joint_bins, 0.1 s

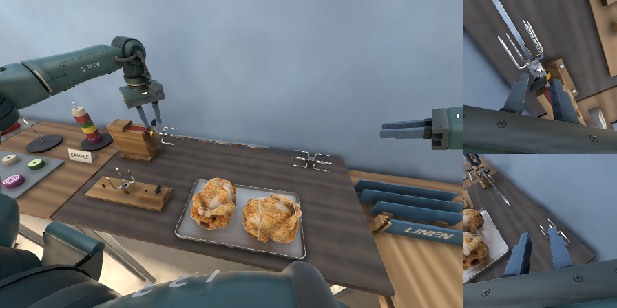R joints 57 44 -31 78 -73 75 -51, 586 -211 227, 30 84 -46, 94 -34 0, 26. L joints 103 63 -100 76 -85 93 -111, 503 453 162, 0 2 -100, -83 55 1, 32. Torso joints 391. Base. Camera 108 29 476, 70 25 -67, 34 -94 0

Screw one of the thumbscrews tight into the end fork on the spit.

128 128 128 128 128 128 128 60 131 128 123 128 130 126 169 74 128 128 128 128
